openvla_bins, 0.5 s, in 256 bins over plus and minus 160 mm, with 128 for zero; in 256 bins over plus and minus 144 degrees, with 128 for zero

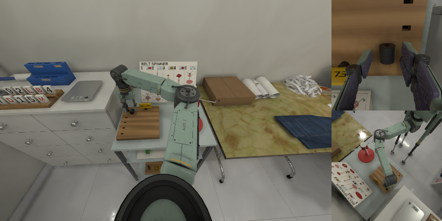R -230 -14 731, 0 70 71, -100 2 -2, 46. Base. Head -3 45. Camera 586, 0 -70 -71

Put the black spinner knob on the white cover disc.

128 142 143 128 128 128 98 128 128 128 128 128
